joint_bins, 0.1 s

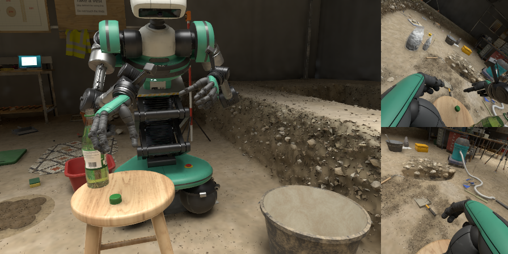R joints 60 13 -28 91 -13 -84 85, 743 -175 611, 40 16 -90, 58 -81 11, 70, tips 15 5 125, 24 90 126, 6 90 125, -10 40 66, -22 39 60. L joints 20 27 -11 136 37 -49 71, 540 50 698, 20 -91 -37, -97 -24 8, 96, tips 15 11 123, 21 -105 125, 4 -104 125, -12 -104 122, -28 -102 104. Torso joints 24. Camera 1375 -143 795, -95 22 -23, 23 97 -3

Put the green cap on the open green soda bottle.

134 129 120 115 134 123 128 167 128 129 128 128 126 128 128 127 128 128 128 128 128 128 128 140 123 115 123 116 119 128 255 127 128 127 128 128 128 128 128 128 128 128 128 128 127 127 128
